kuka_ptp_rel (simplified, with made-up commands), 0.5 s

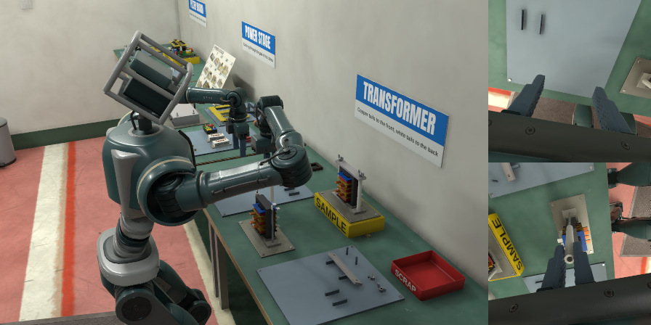R joints 107 29 -84 107 -71 99 -9, 384 -71 1081, 0 0 -100, -100 0 0, 12. L joints 102 66 -95 114 -83 94 48, 406 296 997, 0 0 -100, 0 -100 0, 67. Torso joints 378. Base. Camera -149 -1358 1776, 29 85 -43, 94 -34 -4

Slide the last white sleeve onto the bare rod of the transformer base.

R: PTP_REL {A1 -1.18, A2 0.49, A3 -0.70, A4 1.04, A5 -1.30, A6 -1.00, A7 0.15}
R: GRIP(0.0)
